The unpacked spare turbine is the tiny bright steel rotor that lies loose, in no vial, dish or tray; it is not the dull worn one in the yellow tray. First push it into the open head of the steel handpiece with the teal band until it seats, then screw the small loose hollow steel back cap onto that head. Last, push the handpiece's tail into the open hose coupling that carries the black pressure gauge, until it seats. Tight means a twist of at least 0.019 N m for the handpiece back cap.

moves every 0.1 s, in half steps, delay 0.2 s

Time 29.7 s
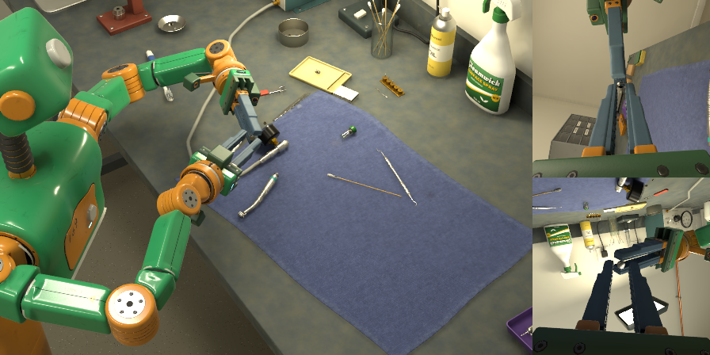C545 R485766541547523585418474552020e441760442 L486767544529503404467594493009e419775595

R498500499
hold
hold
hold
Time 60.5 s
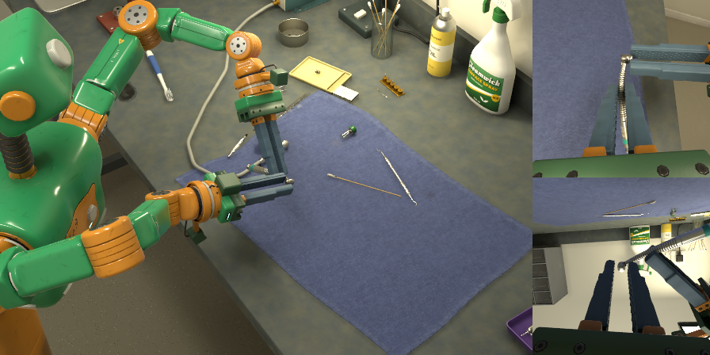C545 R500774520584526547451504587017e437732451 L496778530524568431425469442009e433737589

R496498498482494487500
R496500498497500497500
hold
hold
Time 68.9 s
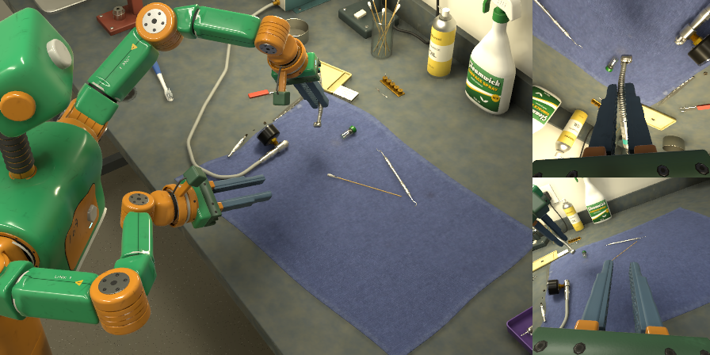C545 R491771515585527546534537414020e439746438 L517778579537589528411524540009e444727573

L496498498539596529500
L496500498539596529500
L496498498539594529500
L496498498539594529500
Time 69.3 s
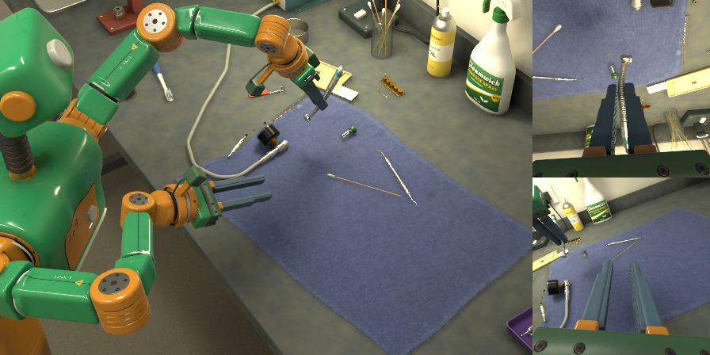C545 R491771515585527546534537414020e439746438 L517778579537589527467485593009e445728574

L496498498539596529500
L496500498539596529500
L496500498539596529500
L496498498539594529500
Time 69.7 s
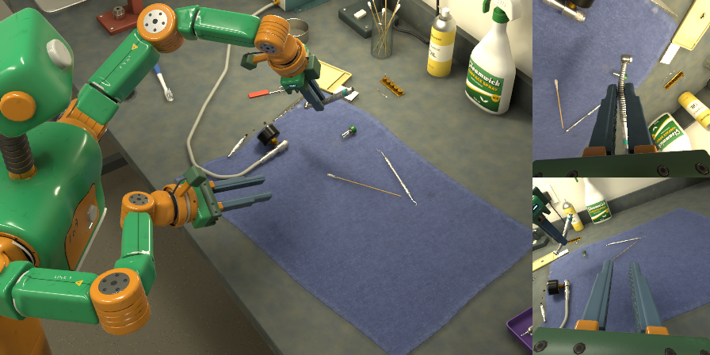C545 R491771515585527546534537414020e439746438 L517778579537589527530461587009e445729575

L496498498539594529500
L497498497539596529500
L497498497539596529500
L498498499539596529500
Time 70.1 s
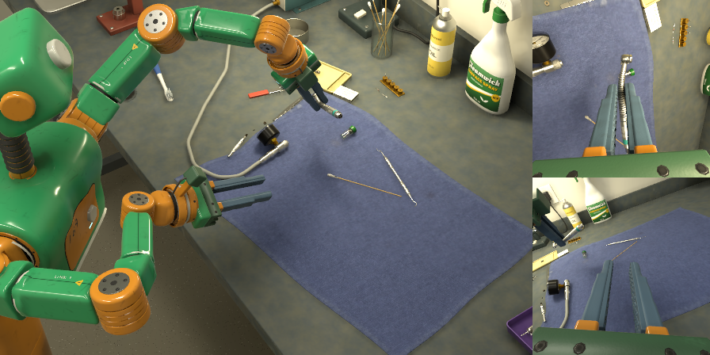C545 R491771515585527546534537414020e439746438 L517778579537589527588457522009e445729575

L498498499539596529500
L497500501537590526500
L497508507525564518500
L499516517513534510500
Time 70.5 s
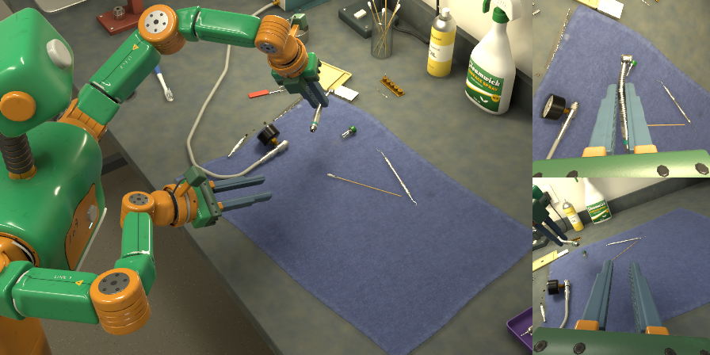C545 R491771515585527546534537414020e439746438 L517778579537589527588476458009e445730575

L502528529512524508500
R498500499 L504536539512528508500
L504538544512530508500
L503538541514530509500
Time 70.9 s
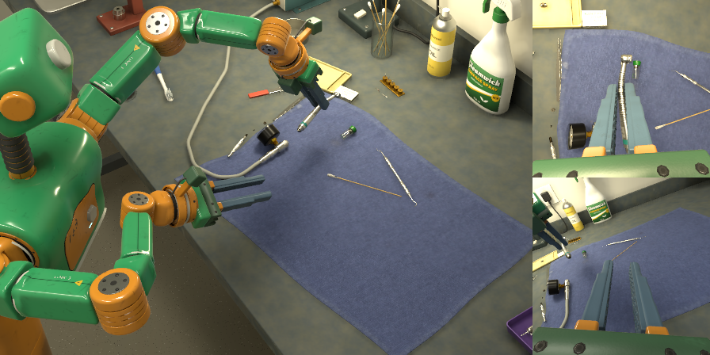C545 R491771515585527546534537414020e439746438 L518784585537589527576488437009e445733578

L501532531510524507500
L498526519506516505500
L496526509504508502500
L495526502
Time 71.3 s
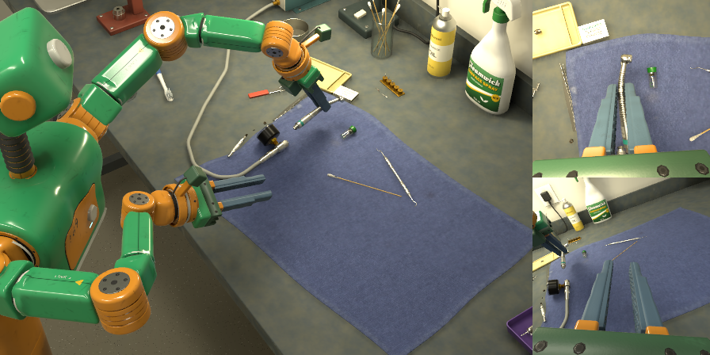C545 R491771515585527546534537414020e439746438 L519792593537589527564496424009e445737580

L492526498
L493524497500500500500
L495516497
hold
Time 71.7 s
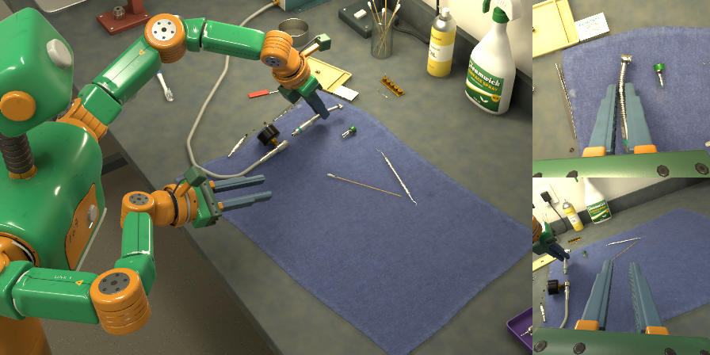C545 R491771515585527546534537414020e439746438 L518797593537589527564497423009e445739582

hold
hold
L493500497
L490504498497500501500
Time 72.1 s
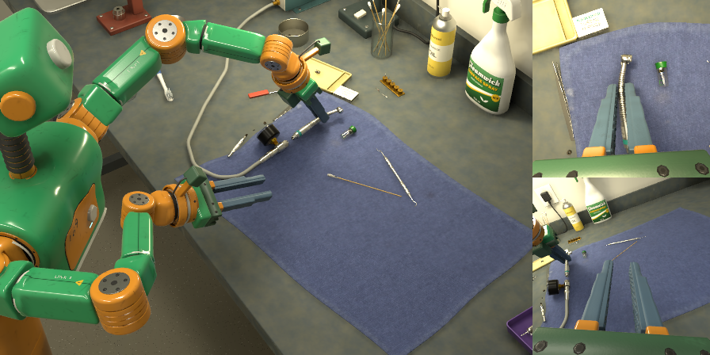C545 R491771515585527546534537414020e439746438 L518798593537589527564497423009e445740582

L489506499
L491506500497500501500
L492504498
L493502497
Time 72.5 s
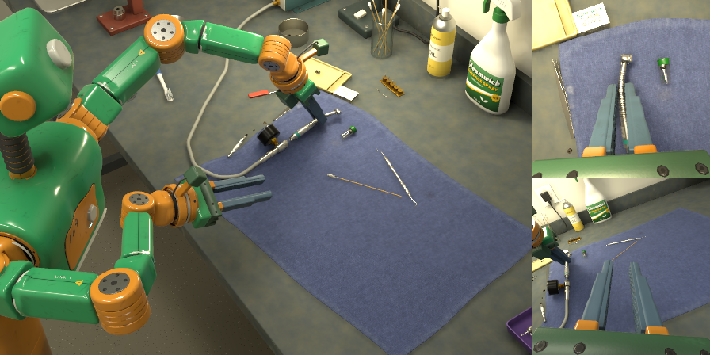C545 R491771515585527546534537414020e439746438 L517800593536589526564496423009e444740583

L491500496
hold
L494498495
hold
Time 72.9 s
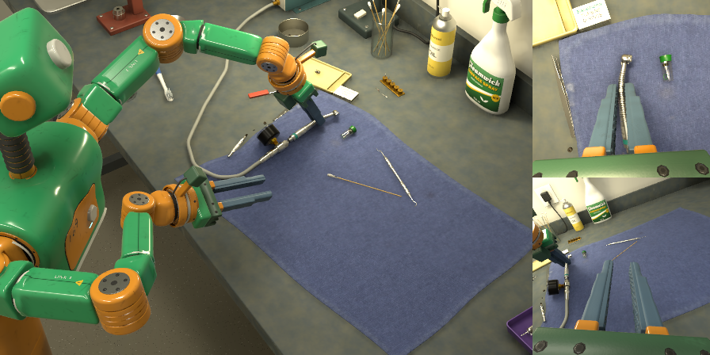C545 R491771515585527546534537414020e439746438 L516800593536590526563496423009e443740583

hold
hold
L496500498
hold
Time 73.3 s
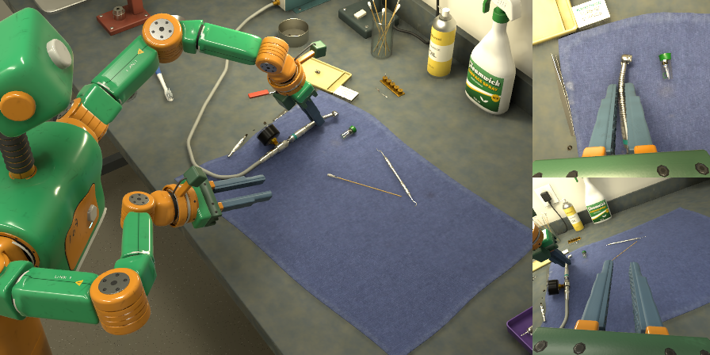C545 R491771515585527546534537414020e439746438 L516800593536590526563496423009e443740583

L495500497
hold
L495498497
L495498497
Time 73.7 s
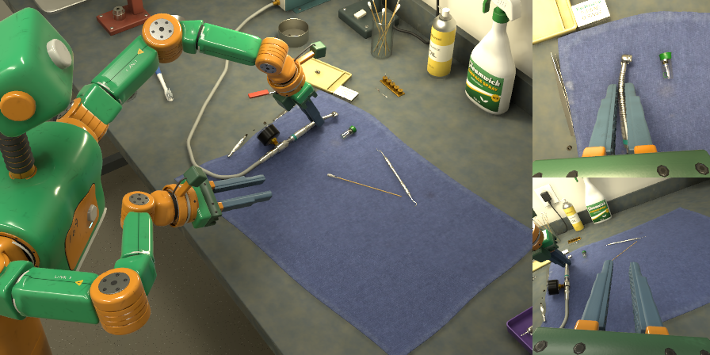C545 R491771515585527546534537414020e439746438 L516801593536590526563496423009e443740584

L495498496
L495498496
L495498496
hold
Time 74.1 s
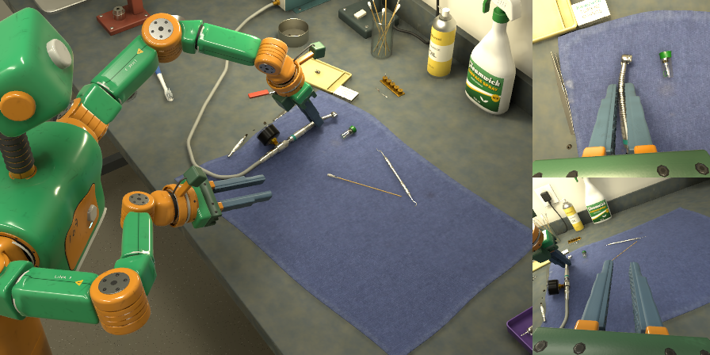C545 R491771515585527546534537414020e439746438 L515801592536590526564496423009e443740584

L495498497
L495498497
L495498497
L495498496
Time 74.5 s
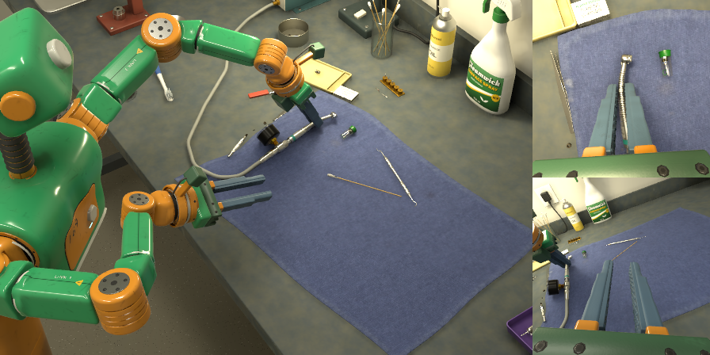C545 R491771515585527546534537414020e439746438 L515801592536590526564496423009e443740584

hold
hold
hold
L495498497498500499500
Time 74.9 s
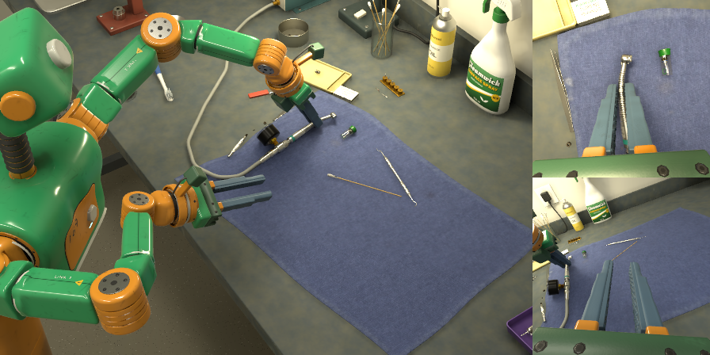C545 R491771515585527546534537414020e439746438 L515800592536590526563496423009e443740584

hold
L493500497
L494500495499500497500
hold
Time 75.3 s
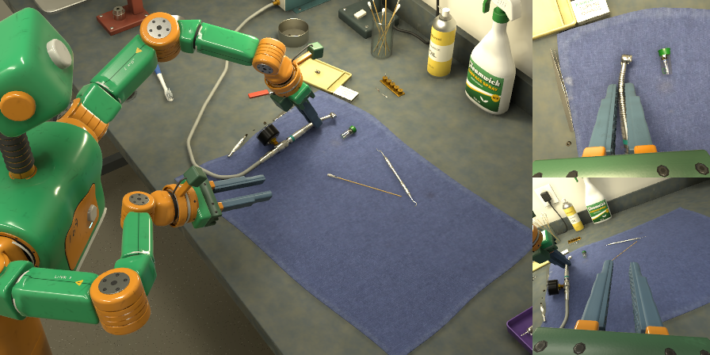C545 R491771515585527546534537414020e439746438 L514801591537590525563495423009e442740585

L495498497
L495498497
L495498496
L494498495
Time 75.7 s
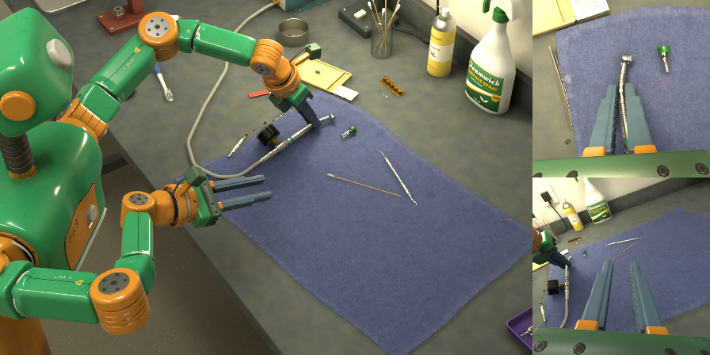C545 R491771515585527546534537414020e439746438 L514801591538589524563494423009e441741585

hold
hold
L495498496
hold
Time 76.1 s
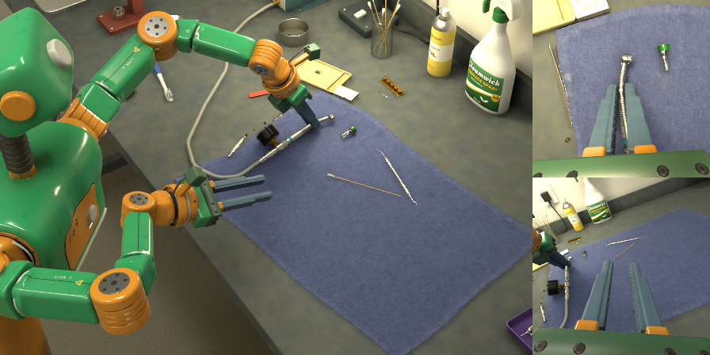C545 R491771515585527546534537414020e439746438 L514801591538589524563494423009e441740585

L495498497
hold
hold
L496500498497500501500
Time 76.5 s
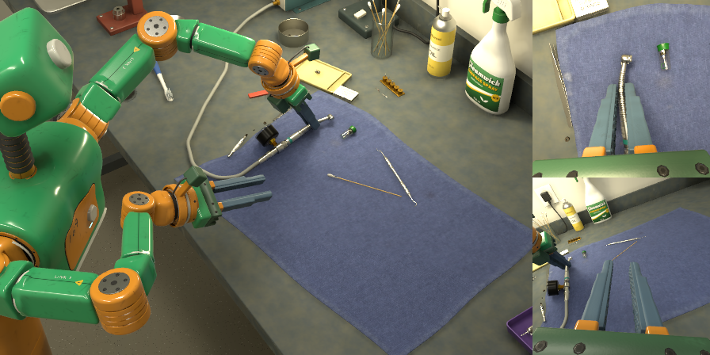C545 R491771515585527546534537414020e439746438 L513801590538589524563494423009e441740586

L497502497497500503500
L495502496497500503500
L495502497498500504500
L495500497497498503500
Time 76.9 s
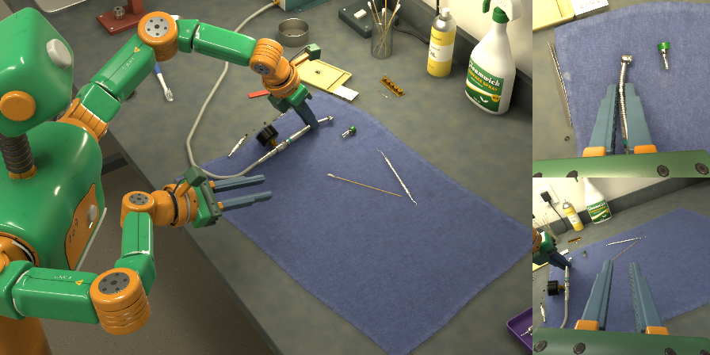C545 R491771515585527546534537414020e439746438 L513801590536591522563494423009e441741585

L496500498497500503500
L496500498
hold
hold
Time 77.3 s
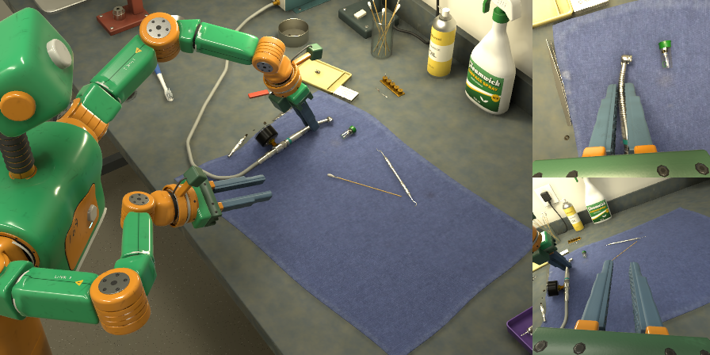C545 R491771515585527546534537414020e439746438 L513802590534592521564494423009e442741585

L495500497
L495500496499500502500
L495500496498498504500
hold
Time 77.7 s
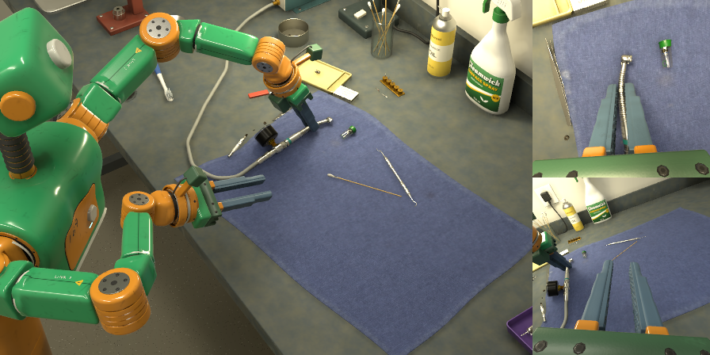C545 R491771515585527546534537414020e439746438 L513802590534592520564494423009e442741585

L496500498497500501500
hold
hold
hold
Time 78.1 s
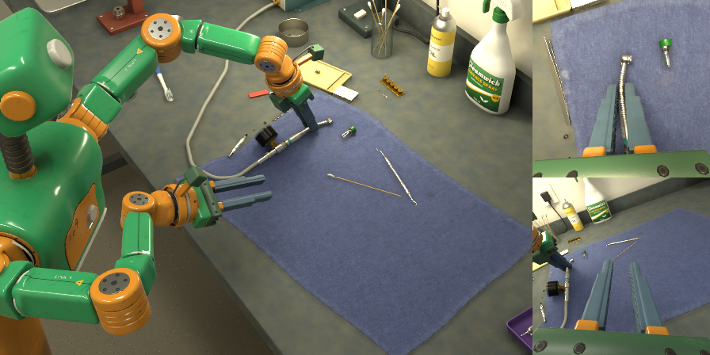C545 R491771515585527546534537414020e439746438 L513802590532593519564493424009e443741584

L495498497500500500517
hold
L496498498
hold
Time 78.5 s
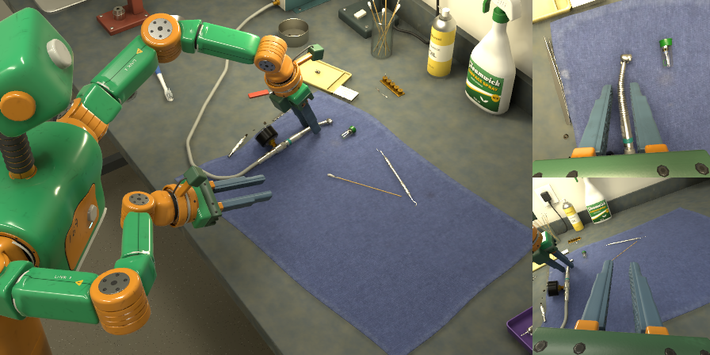C545 R491771515585527546534537414020e439746438 L513802590532593519564493424026e442741584

hold
hold
hold
hold
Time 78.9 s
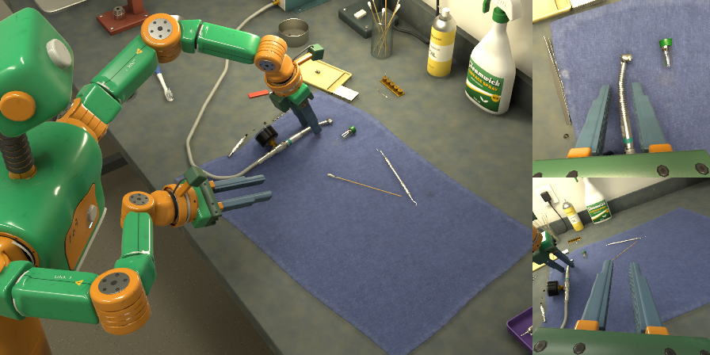C545 R491771515585527546534537414020e439746438 L513802590532593519564493424026e443741584

L495492497
L490478493
L486466491
L484460492
L485454493
L492446494502500501500
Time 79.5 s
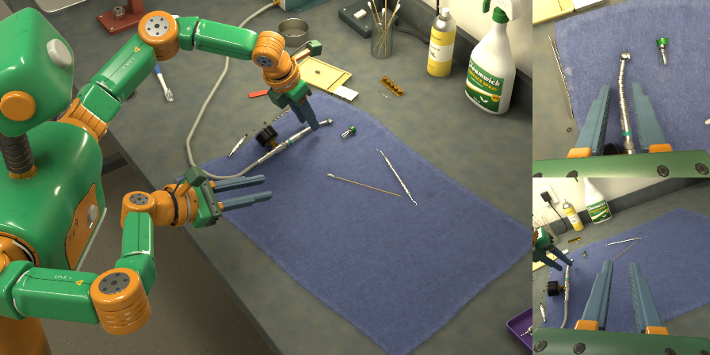C545 R491771515585527546534537414020e439746438 L511796589533593519564493424026e440739585

L495444496
L497450497
L496464498
L496482498
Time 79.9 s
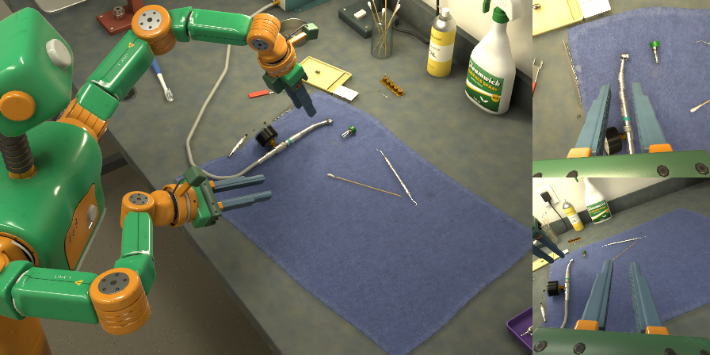C545 R491771515585527546534537414020e439746438 L510786588532593519564494423026e440735583

hold
hold
hold
hold
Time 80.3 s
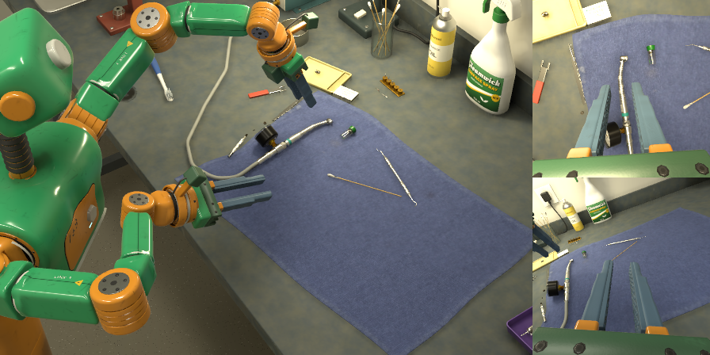C545 R491771515585527546534537414020e439746438 L510783588532593519564494423026e440734583

hold
hold
hold
hold
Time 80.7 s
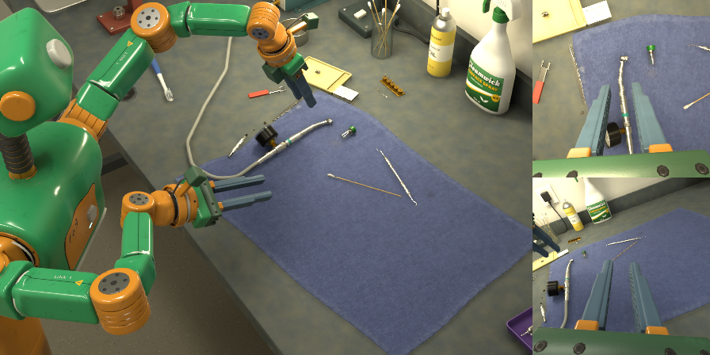C545 R491771515585527546534537414020e439746438 L510783588532593519564494423026e440734583

hold
hold
hold
hold
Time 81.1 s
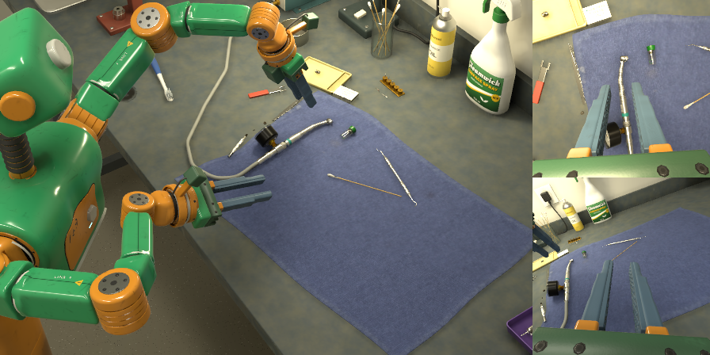C545 R491771515585527546534537414020e439746438 L510783588532593519564494423026e440734583

done
